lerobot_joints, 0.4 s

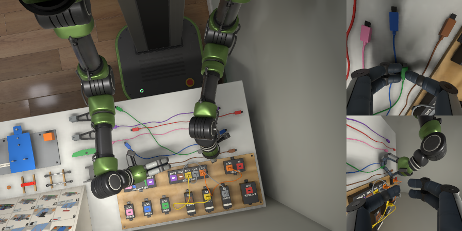R joints 2 15 94 38 -110 -90, 525 -44 155, -15 96 -25, -9 24 97, 14, tips 0 -16 129, 12 15 131, -12 15 130. L joints -21 -1 105 -24 -72 -142, 497 104 4, 0 0 -100, 96 28 0, 5, tips 0 10 127, 12 -12 130, -12 -12 130. Torso joints 635. Base. Camera 461 -22 1401, -7 2 -100, 18 98 0
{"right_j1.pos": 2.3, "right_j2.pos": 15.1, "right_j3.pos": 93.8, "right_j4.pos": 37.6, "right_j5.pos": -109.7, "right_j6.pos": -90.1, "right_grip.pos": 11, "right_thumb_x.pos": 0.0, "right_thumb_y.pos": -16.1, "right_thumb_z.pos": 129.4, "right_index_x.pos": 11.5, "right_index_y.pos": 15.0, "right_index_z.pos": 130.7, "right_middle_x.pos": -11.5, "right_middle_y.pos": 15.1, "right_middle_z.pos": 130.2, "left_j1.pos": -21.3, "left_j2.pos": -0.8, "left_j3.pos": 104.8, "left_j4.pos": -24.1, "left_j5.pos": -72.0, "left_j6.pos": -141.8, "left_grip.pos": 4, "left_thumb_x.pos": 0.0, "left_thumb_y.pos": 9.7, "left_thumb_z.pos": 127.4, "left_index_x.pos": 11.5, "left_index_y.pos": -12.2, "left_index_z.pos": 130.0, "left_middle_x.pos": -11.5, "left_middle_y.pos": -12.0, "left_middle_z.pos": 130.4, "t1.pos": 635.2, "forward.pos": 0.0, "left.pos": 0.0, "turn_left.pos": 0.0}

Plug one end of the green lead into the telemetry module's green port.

{"right_j1.pos": 2.3, "right_j2.pos": 15.1, "right_j3.pos": 93.9, "right_j4.pos": 37.6, "right_j5.pos": -109.7, "right_j6.pos": -90.1, "right_grip.pos": 11, "right_thumb_x.pos": 0.0, "right_thumb_y.pos": -16.3, "right_thumb_z.pos": 129.5, "right_index_x.pos": 11.5, "right_index_y.pos": 15.2, "right_index_z.pos": 130.3, "right_middle_x.pos": -11.5, "right_middle_y.pos": 15.3, "right_middle_z.pos": 130.3, "left_j1.pos": -20.8, "left_j2.pos": -0.2, "left_j3.pos": 103.9, "left_j4.pos": -23.9, "left_j5.pos": -71.5, "left_j6.pos": -142.2, "left_grip.pos": 13, "left_thumb_x.pos": 0.0, "left_thumb_y.pos": 17.1, "left_thumb_z.pos": 129.4, "left_index_x.pos": 11.5, "left_index_y.pos": -16.1, "left_index_z.pos": 130.0, "left_middle_x.pos": -11.5, "left_middle_y.pos": -16.0, "left_middle_z.pos": 130.4, "t1.pos": 635.2, "forward.pos": -0.1, "left.pos": 0.0, "turn_left.pos": 0.0}
